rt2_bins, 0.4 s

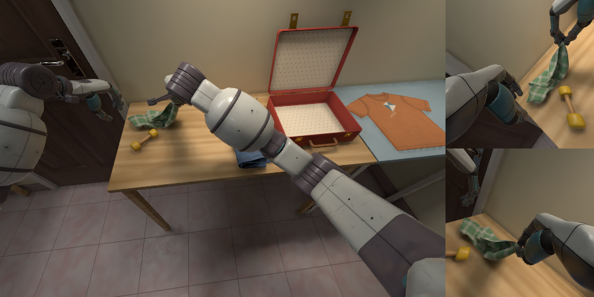R 783 105 128, 23 7 -97, 94 24 24, 0, tips 21 57 150, 28 71 155, 6 63 151. L 776 354 119, 7 -4 -100, -91 41 -8, 40, tips 21 -28 153, 30 -88 155, 6 -88 155. Base. Head -6 54. Camera 210 -8 600, 59 -6 -81, -10 -99 0

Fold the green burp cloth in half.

0 142 124 167 134 103 140 255 128 128 128 128 128 128 128 128 128 128 128 128 128 128 128 169 128 128 128 128 128 128 128 128 128 128 128 128 128 128
